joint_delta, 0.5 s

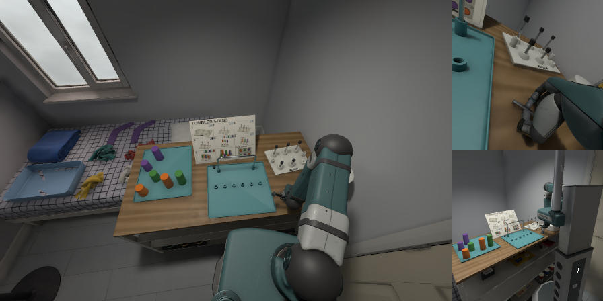R joints 14 75 118 -50 11, 470 -77 -6, 5 11 -99, 93 -38 0, 0, tips 18 34 105, 19 53 107, 6 44 64. Torso joints 815. Base. Camera 12 188 959, 60 12 -79, 20 -98 0

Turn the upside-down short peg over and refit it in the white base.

R507518499467610500t500501499i501497499m500501498 B500500500
